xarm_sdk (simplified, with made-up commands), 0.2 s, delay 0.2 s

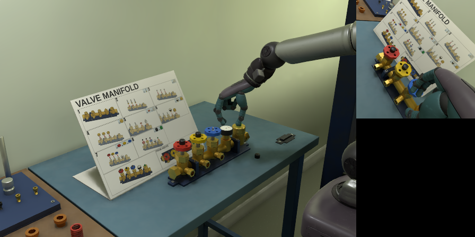R 442 76 165, -4 4 -100, 90 44 -2, 29, tips 15 25 124, 24 69 125, 6 69 125, -10 40 66, -22 39 60. Base. Camera -217 966 632, 65 -65 -38, -71 -70 -1
arm.set_servo_cartesian([441.9, 76.0, 165.3, -179.1, -3.0, 116.2])
arm.set_gripper_position(260)
arm.move_thumb(15.3, 24.5, 123.9)
arm.move_index(23.6, 69.0, 125.2)
arm.move_middle(6.2, 68.9, 125.0)
arm.move_ring(-10.0, 40.2, 66.3)
arm.move_little(-21.5, 38.8, 60.1)
base.move(0.0, 0.0, 0.0)

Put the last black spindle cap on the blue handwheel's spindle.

arm.set_servo_cartesian([414.4, -0.7, 105.7, -179.5, -2.6, 114.6])
arm.move_thumb(15.2, 24.1, 124.0)
arm.move_index(23.7, 68.9, 125.1)
arm.move_middle(6.2, 69.0, 125.0)
arm.move_ring(-10.2, 40.2, 66.6)
arm.move_little(-21.3, 38.8, 60.2)
base.move(0.0, 0.1, 0.0)
